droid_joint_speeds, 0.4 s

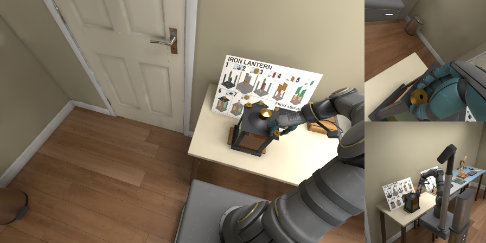R joints 35 26 11 98 27 78 -131, 414 -80 197, 0 0 -100, -11 99 0, 22, tips 12 22 105, 20 57 106, 6 56 106. Torso joints 567. Base. Head 16 56. Camera 9 178 748, 54 15 -83, 28 -96 0

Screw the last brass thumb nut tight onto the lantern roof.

[0.02, -0.68, -0.10, 0.91, 0.78, -1.16, 0.99, 0.95, 0.004, 0.040, -0.013, -0.003, -0.017, -0.004, -0.002, -0.018, -0.007, 0.000, 0.000, 0.000, 0.000, 0.00, 0.00]
